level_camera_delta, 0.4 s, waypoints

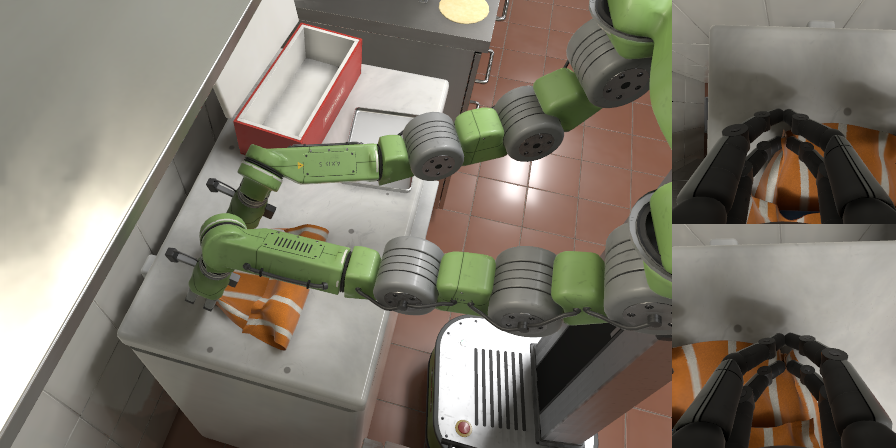R -220 1069 685, -33 94 9, 27 0 96, 0, tips 18 -5 148, 18 8 148, -18 10 149, -18 -6 148. L -274 1068 531, -33 94 10, 28 0 96, 0, tips 18 5 148, 18 -7 149, -18 -6 148, -18 10 148. Base. Camera 1108, -1 84 55, 100 1 0

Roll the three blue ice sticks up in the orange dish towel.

R524461493502502506500t500526483i500461473m500458474r500539473 L527457493501502506500t500469480i500542469m500539471r500459472 B500500500
